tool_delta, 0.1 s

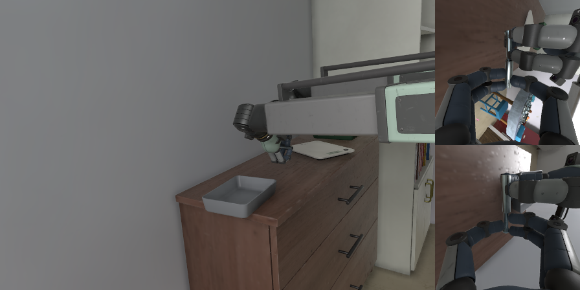R 149 256 1004, -47 64 -61, -39 -77 -51, 6, tips 0 -13 129, 12 9 130, -12 9 130. L 194 255 978, 53 53 66, 33 -85 42, 5, tips 0 13 129, 12 -9 131, -12 -9 131. Camera 348, -2 22 97, 100 9 0

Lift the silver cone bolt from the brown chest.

R497499501500500511514t500495500i500509500m500507500 L500500500500500500495t500492494i500506497m500505498
